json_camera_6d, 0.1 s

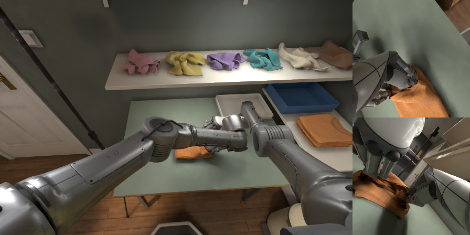R 170 78 886, -67 45 59, -74 -40 -54, 0, tips 17 41 136, 26 55 136, 7 56 138, -11 51 131. L 177 168 802, -67 45 59, -74 -28 -62, 0, tips 17 -44 135, 27 -53 135, 7 -53 136, -11 -51 132. Base. Camera 1574, 0 -65 -76
{"right": {"position": [0.170, 0.078, 0.886], "rotation": [0.011, 0.797, -0.604, -0.743, -0.397, -0.538], "gripper": 0.000, "thumb": [0.017, 0.041, 0.136], "index": [0.026, 0.055, 0.136], "middle": [0.007, 0.056, 0.138], "ring": [-0.011, 0.051, 0.131]}, "left": {"position": [0.177, 0.168, 0.802], "rotation": [0.111, 0.850, -0.515, -0.735, -0.278, -0.618], "gripper": 0.000, "thumb": [0.017, -0.044, 0.135], "index": [0.027, -0.053, 0.135], "middle": [0.007, -0.053, 0.136], "ring": [-0.011, -0.051, 0.132]}, "base": [0.000, 0.000, 0.000]}

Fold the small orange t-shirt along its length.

{"right": {"position": [0.170, 0.078, 0.886], "rotation": [0.010, 0.797, -0.603, -0.744, -0.397, -0.537], "gripper": 0.000, "thumb": [0.019, 0.062, 0.128], "index": [0.023, 0.044, 0.131], "middle": [0.006, 0.047, 0.133], "ring": [-0.011, 0.052, 0.131]}, "left": {"position": [0.178, 0.168, 0.801], "rotation": [0.112, 0.849, -0.516, -0.737, -0.277, -0.616], "gripper": 0.000, "thumb": [0.019, -0.061, 0.128], "index": [0.023, -0.044, 0.132], "middle": [0.006, -0.047, 0.133], "ring": [-0.011, -0.053, 0.132]}, "base": [0.000, 0.000, 0.000]}
